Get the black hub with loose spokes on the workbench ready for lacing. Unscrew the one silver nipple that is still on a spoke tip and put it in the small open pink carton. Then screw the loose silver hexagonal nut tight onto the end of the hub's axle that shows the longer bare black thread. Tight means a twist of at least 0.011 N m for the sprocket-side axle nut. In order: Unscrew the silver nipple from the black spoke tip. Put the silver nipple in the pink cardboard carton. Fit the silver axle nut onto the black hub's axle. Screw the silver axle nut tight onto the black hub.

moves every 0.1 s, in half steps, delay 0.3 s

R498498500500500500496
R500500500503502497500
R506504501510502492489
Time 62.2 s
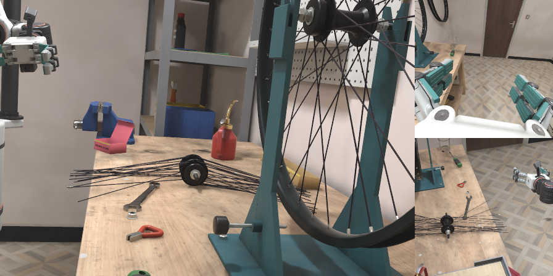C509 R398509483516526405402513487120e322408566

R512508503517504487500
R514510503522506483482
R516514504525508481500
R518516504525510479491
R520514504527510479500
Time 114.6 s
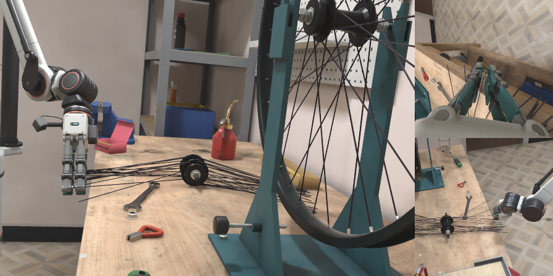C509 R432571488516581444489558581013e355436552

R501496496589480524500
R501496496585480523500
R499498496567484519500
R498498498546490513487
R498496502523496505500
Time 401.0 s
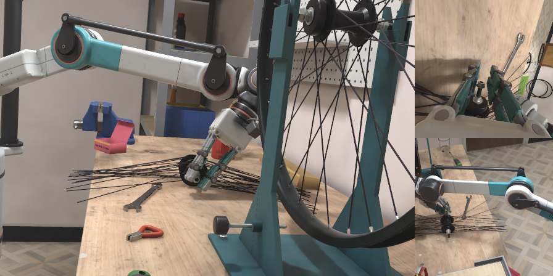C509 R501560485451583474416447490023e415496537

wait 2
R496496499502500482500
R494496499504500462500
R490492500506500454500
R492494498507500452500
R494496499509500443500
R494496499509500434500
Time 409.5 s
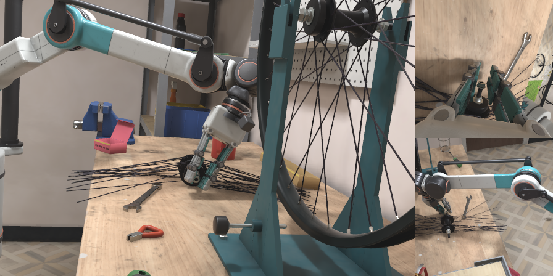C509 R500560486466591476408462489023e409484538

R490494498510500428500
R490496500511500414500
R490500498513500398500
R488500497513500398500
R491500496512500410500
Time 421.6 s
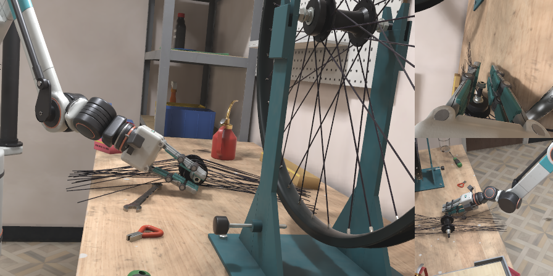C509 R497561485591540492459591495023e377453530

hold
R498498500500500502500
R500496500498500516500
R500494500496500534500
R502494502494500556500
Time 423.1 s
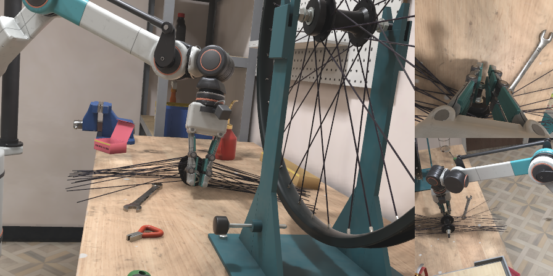C509 R500560486494598480401491487014e395464539

R500500500497502530510
R498500502498502516509
R496498501499500506500
hold
R498498500
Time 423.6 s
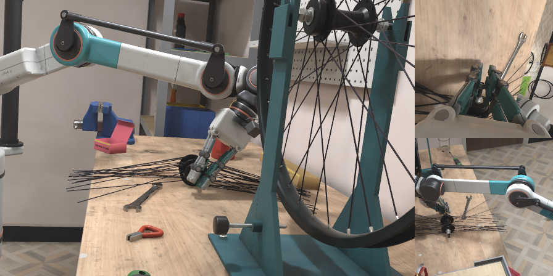C509 R501560486451584475415448489016e414494537

hold
hold
hold
R496496499502500480500
R494494499504500462500
R490490500506500456500
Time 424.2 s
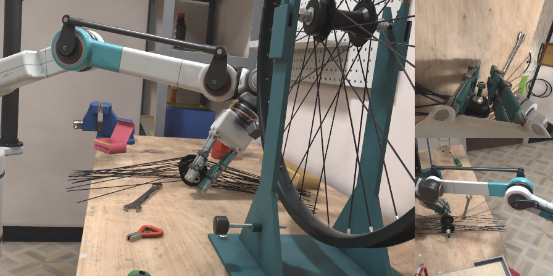C509 R501560486450583475416447490023e416496537

R494494499506500454500
R494496499506500444500
R492496498509500434500
R488494497510500428500
R490498498512500412500
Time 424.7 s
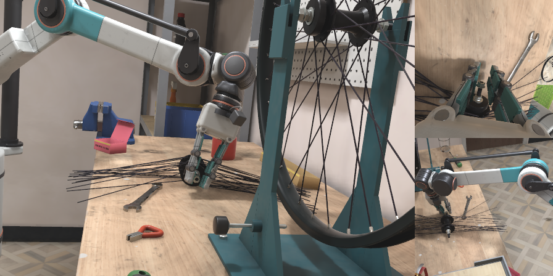C509 R500560486474594478405471488023e402472538

R490500498513500396500
R488498497512500400500
R490498498512500412500
R494502499511500425500
R495502497507500442500
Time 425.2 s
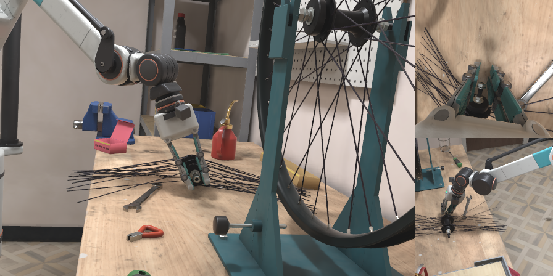C509 R499561486552585487414551489023e375448539

R497500497504500462477
R498498500502500480500
hold
hold
R498498500501500506500
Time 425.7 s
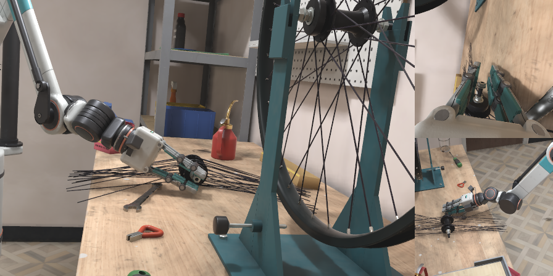C509 R497561485592539492461592495023e377453530

R498496500499500524500
R500492502494498544500
R502492502492500562500
R502492502491500578500
R503492503488500591500
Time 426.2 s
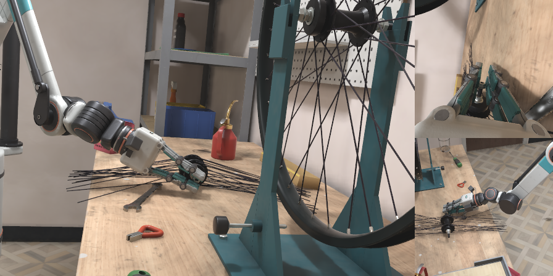C509 R497561485590544492456590495016e376452531

R506494501486502599500
R508494502488502591500
R506496501490502580500
R504496501490502572500
R504498501492500564500
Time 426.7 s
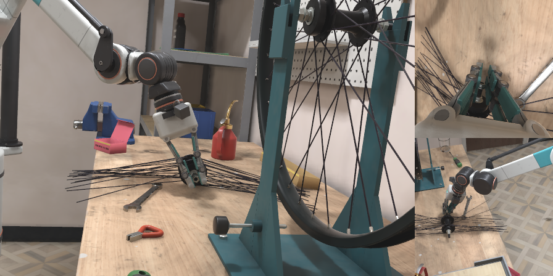C509 R498560486542590487410541488014e380451540

R502498500493500558500
R502498500493502548500
R502500502496502538500
R498500502497500524510
R498500502500500510509
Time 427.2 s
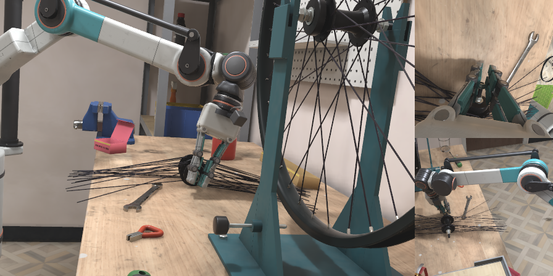C509 R500560486473594478405470488014e406479538

hold
R496498499500500500500
hold
R498498500
R498496500502500492500
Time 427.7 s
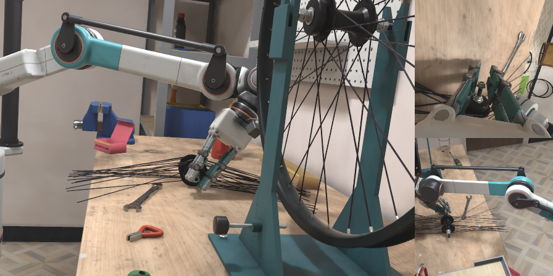C509 R501560486451584475416447489023e415495537

R496496499504500474500
R492494498505500460500
R492492500506500454500
R494494501506500448500
R494498499508500438500
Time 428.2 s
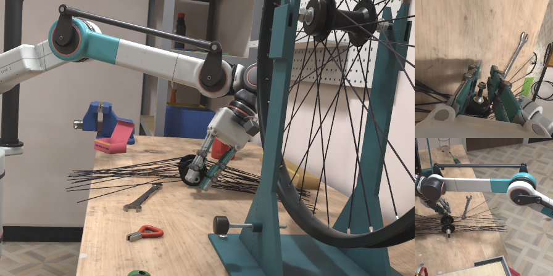C509 R501560486458588476411455489023e411487538

R490496498509500432500
R490496498511500423500
R492498498513500405500
R490498498513500396500
R488498497511500404500
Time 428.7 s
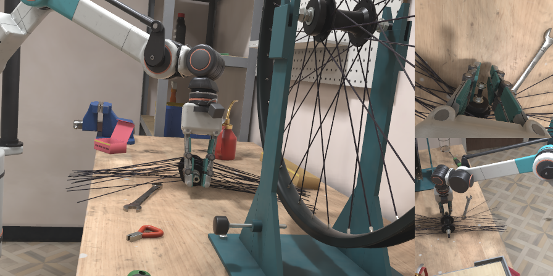C509 R499560486509598482401506488023e388458539

R492500498511500416500
R495502497509502432500
R495502497507502452477
R496500499504500472500
hold
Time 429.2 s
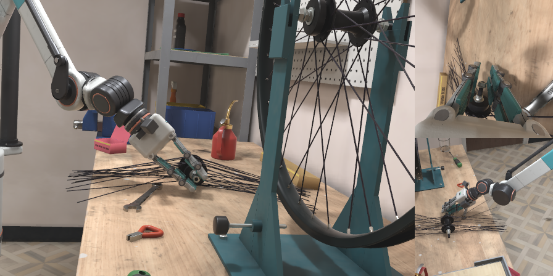C509 R498561486577563491436577492023e374448535

hold
hold
R498496500497500514500
R498494500495498532500
R502492500494498554500
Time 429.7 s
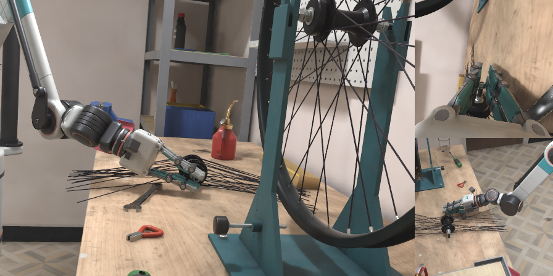C509 R497561486593536492463593496016e378454530

R502492500492500570500
R503492503489502584500
R505492503488502598500
R506492501486502597500
R506494501487502585500
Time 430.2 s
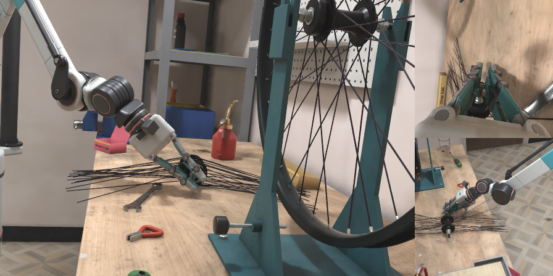C509 R498561486572569491431571491014e373447537

R506496501491502576500
R503496503493500568500
R503498503493500560500
R502500502494500554500
R502502502496500544500
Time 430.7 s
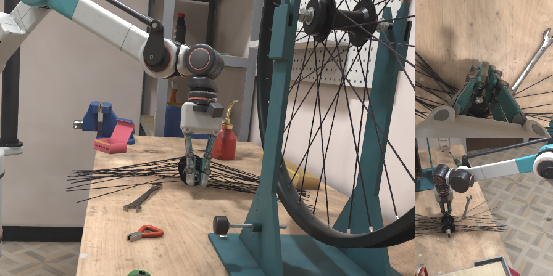C509 R499560486502598481401500488014e394463539

R500502500497500530510
R498500502499500514509
R498500502499500504500
hold
hold
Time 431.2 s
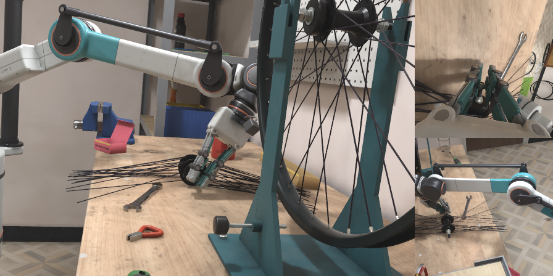C509 R501560486453584475415449489015e414493537

hold
hold
hold
hold
hold
R496496499502500482500
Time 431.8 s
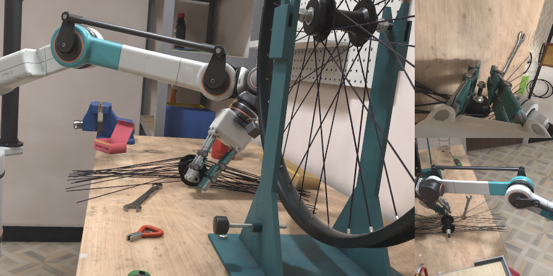C509 R501560486451583475416447490023e415495538

R494494499504500462500
R488492497506502454500
R490494498507500450500
R495496497509500443500
R492494498509500432500
R490494498509500426500
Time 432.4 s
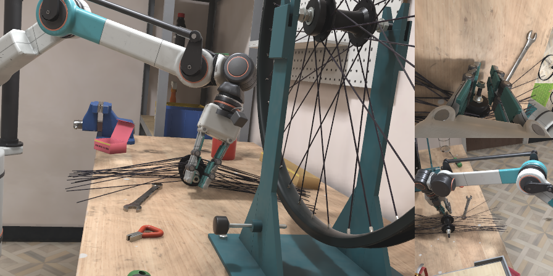C509 R500560486475594478405472489023e405477538

R490498500512500410500
R490500498513500396500
R488498497512500400500
R490500498512500412500
R495502497510500426500
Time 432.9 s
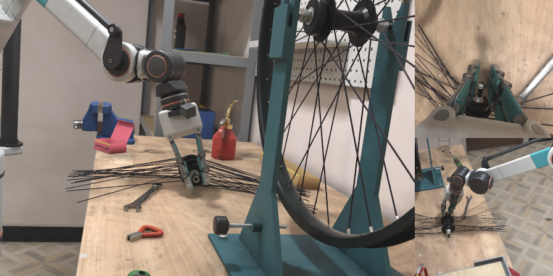C509 R499560486536592486407534489023e379450540

R495500497506500446500
R496500499504502466477
hold
R498498500
R498496500500498500500
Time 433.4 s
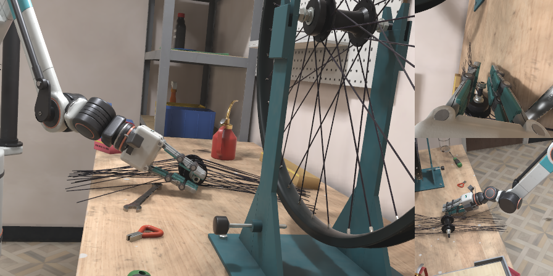C509 R497561485591540492459591495023e376452532

R498496500498498508500
R498494500496500526500
R500492502495500548500
R502492502493500566500
R503492503490500580500
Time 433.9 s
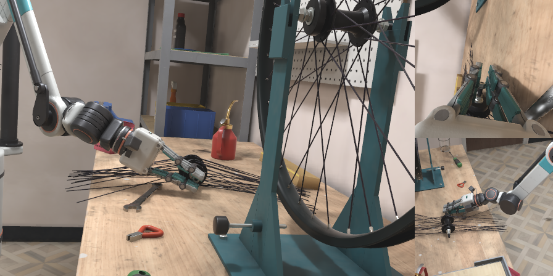C509 R497561485590542492458590495016e377453530

R506492501489500594500
R506492501488502598500
R506494501488502590500
R506496501489502577500
R504496501490502570500
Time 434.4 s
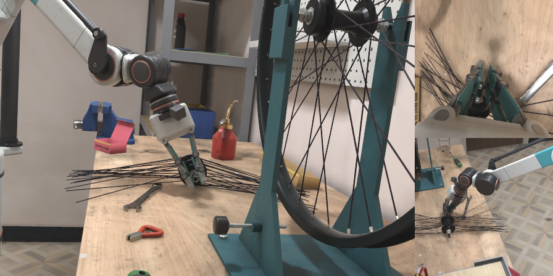C509 R498560486538592487408537488014e376448539

R502496502492500562500
R502498502494500556500
R502500502496502546500
R502500502496502536510
R500500502497500522509
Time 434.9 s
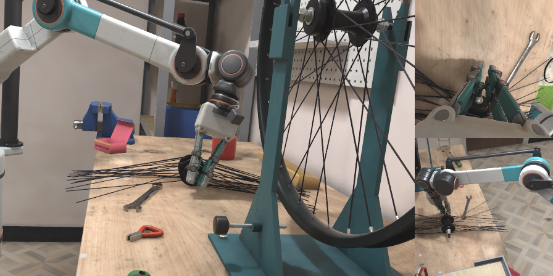C509 R500560486471593477406468488014e402473538

hold
hold
R496498499
R496498499503500488500
R496496499505500470500
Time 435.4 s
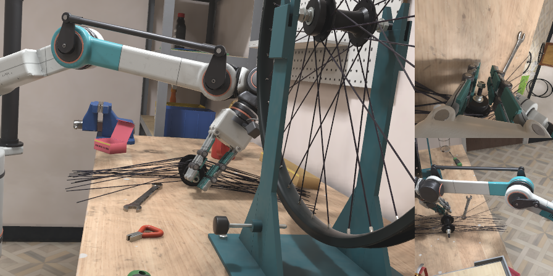C509 R501560486451583475416447490023e415495537

R492494498505500458500
R492494498506500454500
R494494499506500448500
R494496499508500436500
R490494500510500430500
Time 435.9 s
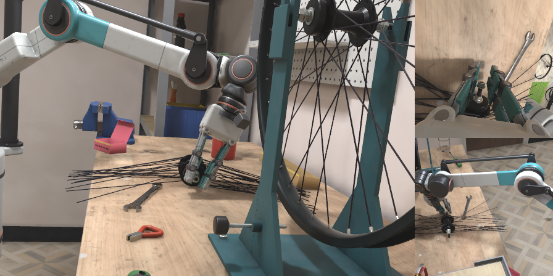C509 R500560486471593478406468489023e407479538

R490496498510500420500
R492500498512500402500
R490500498513500396500
R488498497513500407500
R493500496510500418500
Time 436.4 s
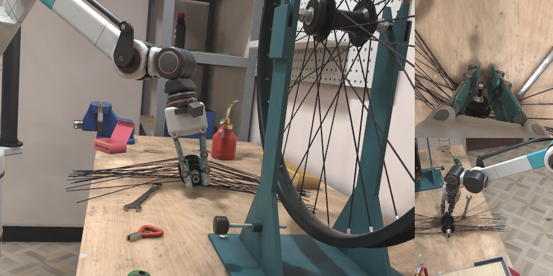C509 R499560486527595484404525488023e382452540

R495502497508500436500
R496502499506500456477
R498500500503500476500
hold
R498496500
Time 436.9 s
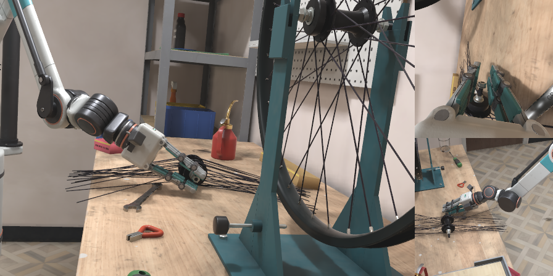C509 R497561486590543492457590495023e375451532

R498496500500500502500
R498494500498500518500
R500494500496500538500
R500492500493500558500
R502492500492500572500
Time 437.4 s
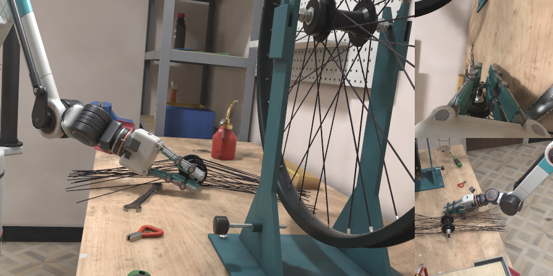C509 R497561486592539492461592496016e378453530

R503492503489500586500
R505492503488500600500
R506492501487502595500
R506494501488502581500
R506496501491502574500
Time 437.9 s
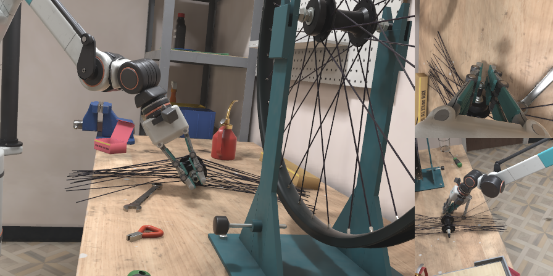C509 R498561486556582489417555489014e374447539

R504498501493502566500
R503500503493500558500
R502500502492500552500
R502500502495500542500
R500500502498500528510
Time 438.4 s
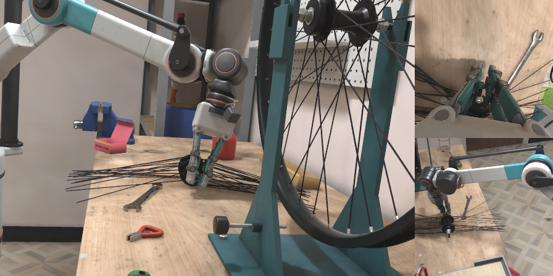C509 R500560486476595478404473489014e400470538

R498500502499500514509
hold
hold
hold
hold
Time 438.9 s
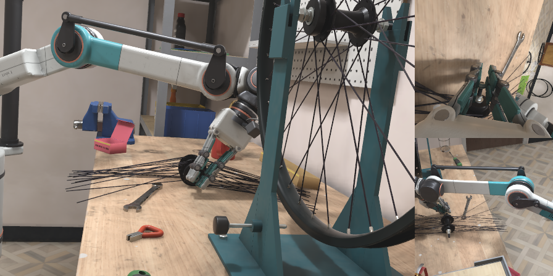C509 R500560486450583475416447490021e415495537

hold
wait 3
R497496497502500480500
R495496497504500462500
R488492497506500456500
R492494498507500452500
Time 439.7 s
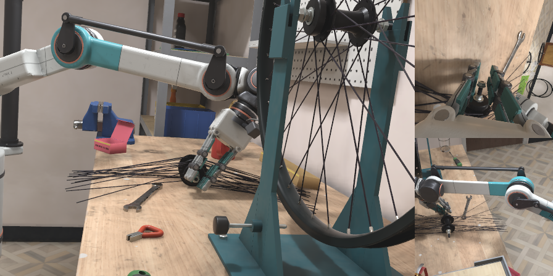C509 R501560486451583475416447490023e415495538

R494496499507502442500
R492496498509500434500
R490494498510500426500
R492498498512500412500
R490500498513500398500
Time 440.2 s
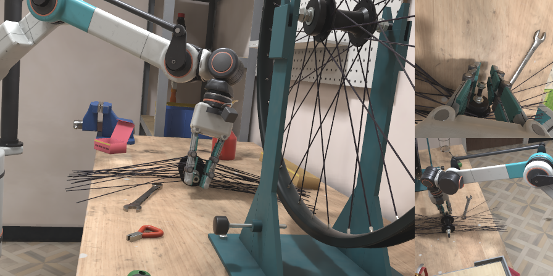C509 R500560486484596479402481488023e396465539

R488498497512500400500
R490500498510500410500
R495502497509500424500
R495502497506500444500
R496500499504500464477
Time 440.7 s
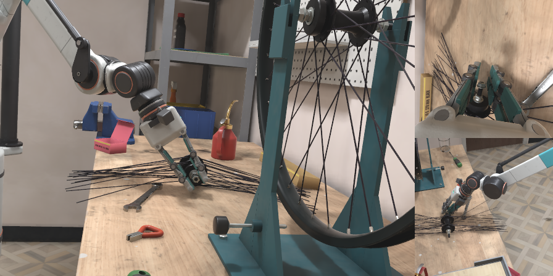C509 R498561486567574489426566491023e373447538

hold
R498498500501500496500
hold
R498496500500500508500
R498494500498500526500
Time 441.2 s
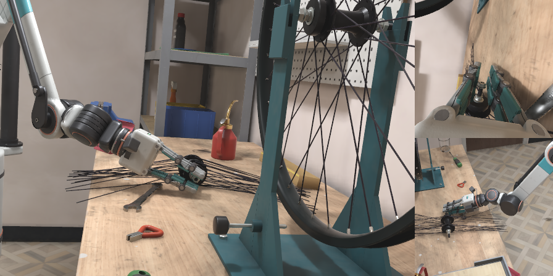C509 R497561485593537492463593495016e378453530

R500494502494498544500
R502492502492500564500
R503492503490500580500
R505494503489500592500
R506494501488502598500
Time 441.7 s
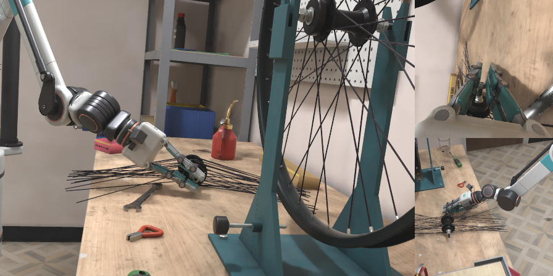C509 R497561485584553491446584493015e374449534

R506494501488502590500
R506496501488502579500
R505496503490502572500
R503498503492502564500
R503500503494500556500
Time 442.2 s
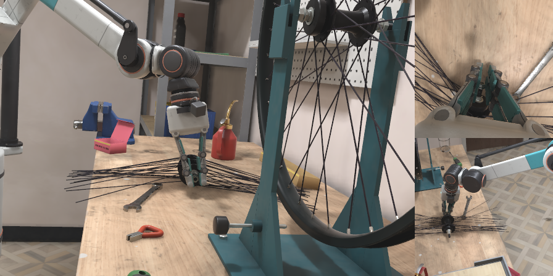C509 R499560486515597483402513488014e385455539

R502500500496500546500
R500500502496502536500
R498500502497500524510
R498500502500500510509
R498498502
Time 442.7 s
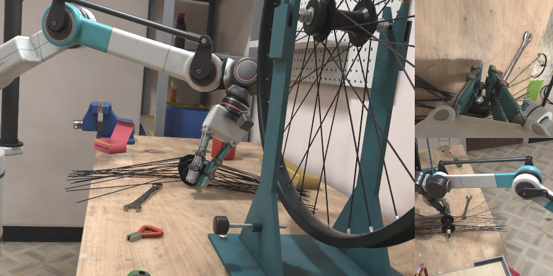C509 R500560486463590476409460489014e410485538

hold
hold
hold
R496498499500500490500
R494496499502500472500
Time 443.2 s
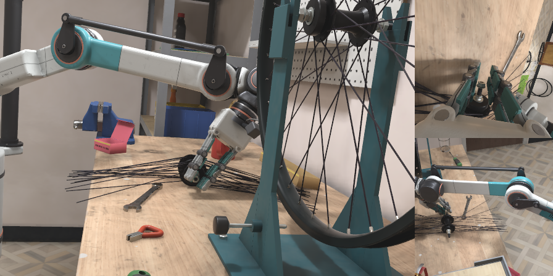C509 R500560486450583475416447490023e415496537

R492494498505500458500
R492492498506500454500
R494494499508500448500
R494496501508500438500
R490496498508500430500
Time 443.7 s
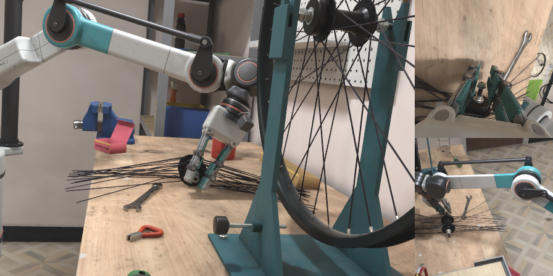C509 R500560486466591477408463489023e407480538

R490496498510500420500
R490500498514500403500
R490500498513500396500
R490498498511500406500
R492500498510500418500
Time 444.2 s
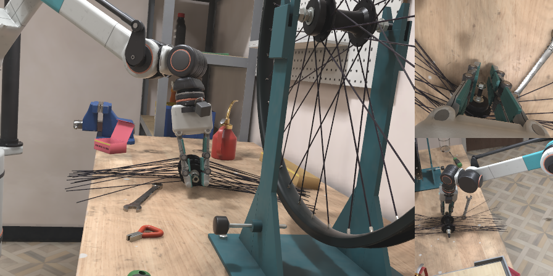C509 R499560486517597483402515488023e382452540

R495502497509500434500
R495500497505500452477
R496500499502500474500
hold
hold
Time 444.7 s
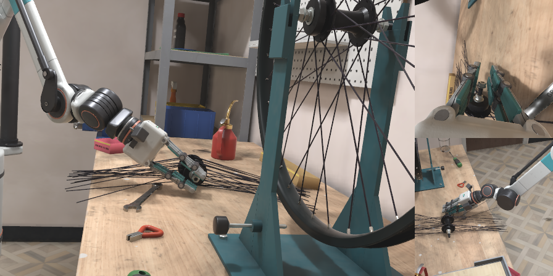C509 R497561486588547491452588495023e375450533

hold
R500496500498500516500
R500494500496500536500
R502492500494500556500
R502492500492500572500
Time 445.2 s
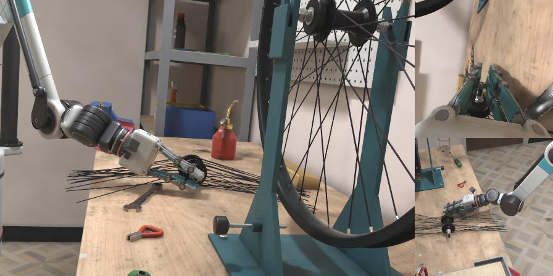C509 R497561486593537491463593496016e378453530

R503492503491500586500
R505494503488500598500
R508494502489502596500
R508494502489502584500
R506496501490502574500
